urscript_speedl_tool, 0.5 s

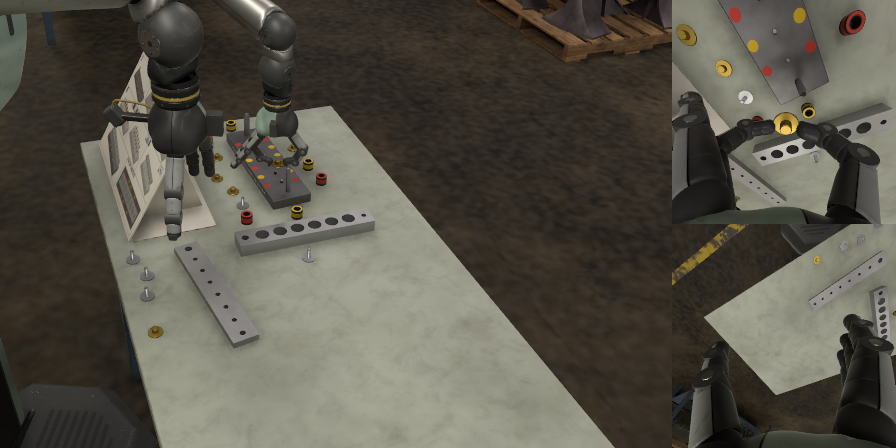R -177 591 833, 0 100 0, 2 0 100, 126, tips 0 -75 145, 23 74 147, 0 74 147, -23 74 147. L -84 894 1395, 0 100 0, 99 0 -11, 22, tips 0 22 129, 23 -92 138, 0 -17 131, -23 -92 138. Base. Camera 1008, 3 60 80, 100 -6 0

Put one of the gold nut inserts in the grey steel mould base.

speedl(in_tool([0.000, 0.001, 0.000, 0.00, 0.00, 0.00]), a=5) # right
rq_move(0) # right
set_thumb([0.000, 0.000, 0.000]) # right
set_index([0.000, 0.000, 0.000]) # right
set_middle([0.000, 0.000, 0.000]) # right
set_ring([0.000, 0.000, 0.000]) # right
speedl(in_tool([0.119, 0.000, 0.069, 0.01, -0.01, -0.56]), a=5) # left
rq_move(242) # left
set_thumb([0.000, 0.002, 0.002]) # left
set_index([0.000, 0.000, 0.000]) # left
set_middle([0.000, 0.002, -0.002]) # left
set_ring([0.000, 0.000, 0.000]) # left
set_base([0.000, 0.000, 0.000])
